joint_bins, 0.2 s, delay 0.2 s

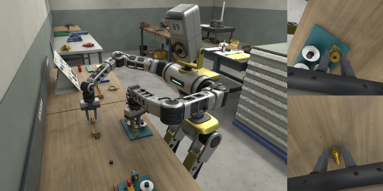R joints 104 41 -124 78 -73 69 -52, 523 -285 25, 0 0 -100, -99 13 0, 35. L joints 94 13 -96 105 93 -84 -165, 355 -17 64, -1 0 -100, 97 24 0, 27. Torso joints 378. Base. Camera 745 778 690, -43 -78 -44, -87 49 0

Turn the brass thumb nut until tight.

128 128 128 128 128 128 128 80 130 128 125 128 130 131 212 97 128 128 128 128
